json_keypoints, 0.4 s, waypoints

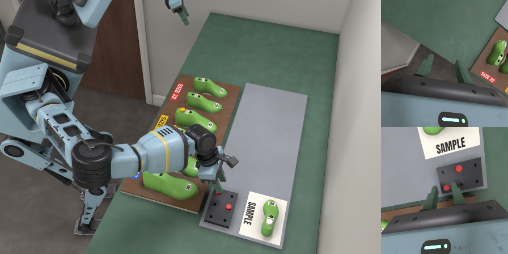R 604 -425 74, 32 -12 -94, -34 -94 0, 32. L 520 346 188, 42 0 -91, 0 -100 0, 53. Base. Camera 483 -1098 1099, 3 67 -74, 100 -4 0
{"right": {"points": [565.7, -411.3, 186.5, 613.2, -400.5, 73.7, 595.3, -449.8, 73.6]}, "left": {"points": [469.8, 346.0, 297.0, 520.3, 310.0, 188.0, 520.1, 382.9, 188.2]}, "base": [0.0, 0.0, 0.000]}

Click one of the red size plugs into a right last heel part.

{"right": {"points": [565.3, -411.7, 149.9, 612.8, -400.7, 37.1, 595.3, -450.1, 37.1]}, "left": {"points": [469.9, 345.9, 297.2, 520.4, 309.9, 188.2, 520.1, 382.9, 188.4]}, "base": [-0.1, 0.0, 0.000]}
